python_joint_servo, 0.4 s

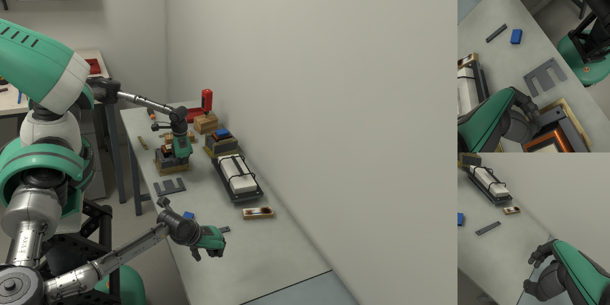R joints 83 97 -84 130 76 -49 20, 410 -317 191, 0 0 -100, 95 30 0, 30, tips 15 25 124, 24 69 126, 6 70 125, -10 40 66, -22 39 59. L joints 53 61 -60 109 73 -84 -33, 411 274 79, -12 50 -86, -23 83 52, 6, tips 15 -36 123, 23 -56 124, 5 -58 125, -10 -43 56, -22 -42 51. Torso joints 291. Base. Camera 244 -912 1005, 26 76 -59, 96 -26 8
right.servo_j([1.441, 1.701, -1.458, 2.266, 1.330, -0.863, 0.347])
right.gripper.move(0.030)
right.move_thumb(0.015, 0.025, 0.124)
right.move_index(0.024, 0.069, 0.126)
right.move_middle(0.006, 0.070, 0.125)
right.move_ring(-0.010, 0.040, 0.066)
right.move_little(-0.022, 0.039, 0.059)
left.servo_j([0.926, 1.073, -1.041, 1.895, 1.271, -1.461, -0.581])
left.gripper.move(0.006)
left.move_thumb(0.015, -0.036, 0.123)
left.move_index(0.023, -0.056, 0.124)
left.move_middle(0.005, -0.058, 0.125)
left.move_ring(-0.010, -0.043, 0.056)
left.move_little(-0.022, -0.042, 0.051)
torso.move(0.291)
base.move(0.000, 0.000, 0.000)

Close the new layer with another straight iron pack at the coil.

right.move_thumb(0.015, 0.025, 0.125)
right.move_middle(0.006, 0.069, 0.125)
left.servo_j([0.927, 1.073, -1.041, 1.896, 1.270, -1.462, -0.580])
left.gripper.move(0.009)
left.move_thumb(0.014, -0.035, 0.124)
left.move_index(0.023, -0.057, 0.124)
left.move_middle(0.005, -0.059, 0.125)
